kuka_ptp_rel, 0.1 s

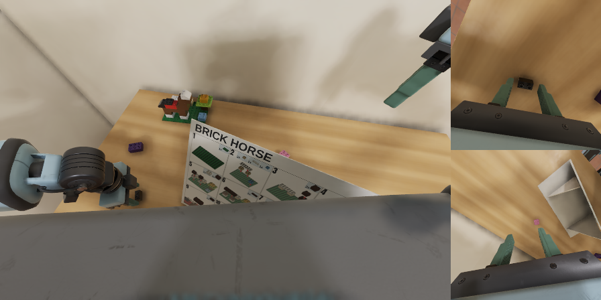R joints 152 68 -99 118 -68 104 16, 399 -336 351, 1 0 -100, -59 81 0, 51. L joints 114 66 -120 134 -115 68 -5, 328 282 34, 0 0 -100, 98 19 0, 51. Torso joints 401. Base. Head -3 60. Camera 182 -3 549, 50 -3 -87, -5 -100 0

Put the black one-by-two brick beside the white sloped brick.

L: PTP_REL {A1 -0.45, A2 -0.24, A3 -0.10, A4 -0.37, A5 -0.41, A6 -0.33, A7 0.09}
